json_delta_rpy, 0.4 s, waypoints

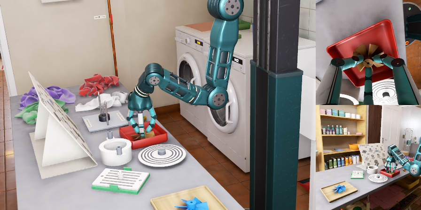R 418 -12 857, 0 0 -100, -74 67 0, 30, tips 0 -23 152, 20 12 152, -20 11 152. Base. Camera 625 1483 1514, -17 -92 -35, -98 20 -7

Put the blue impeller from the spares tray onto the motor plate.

{"arm": {"position": {"x": 0.2, "y": 0.1, "z": 0.4}, "grip": 0.23, "thumb": {"thumb_x": 0.0, "thumb_y": -2.3, "thumb_z": 0.0}, "index": {"index_x": 1.3, "index_y": 0.5, "index_z": 0.0}, "middle": {"middle_x": -2.6, "middle_y": 1.2, "middle_z": 0.0}}}
